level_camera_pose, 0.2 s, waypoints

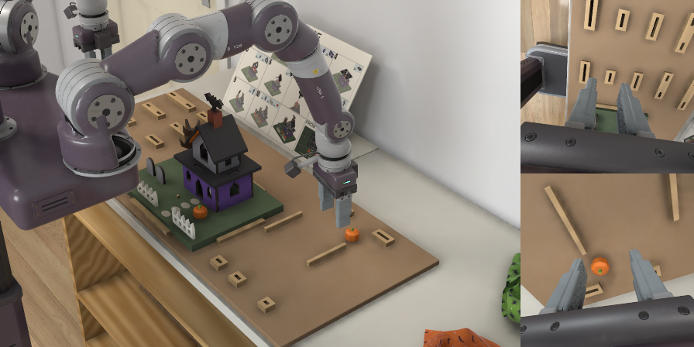R 136 1024 1445, 4 100 6, -44 -3 90, 55. L -394 893 1844, 0 100 0, 80 0 60, 28. Base. Camera 1107, -1 54 84, 100 2 0
R534756611504600506456497590055 L402723711500600500580500560028 B500500500

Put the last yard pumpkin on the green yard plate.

R542758611504600509458493591055
